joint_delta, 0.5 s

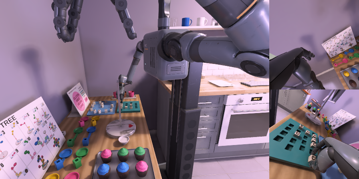R joints -31 90 -37 92 -12 37 39, 248 -458 40, 0 1 -100, 47 88 1, 6, tips 17 30 123, 25 60 125, 6 45 63, -14 43 56. L joints -23 81 67 122 95 -97 20, 391 463 571, 0 0 -100, -100 0 0, 96, tips 17 13 122, 29 -106 123, 6 -107 125, -18 -107 121. Torso joints 790. Base. Camera 395 752 549, -21 -93 -31, -97 23 -3

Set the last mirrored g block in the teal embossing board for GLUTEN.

R504496497497497500501504t500497500i500503501m500500500r500500500 B500500500
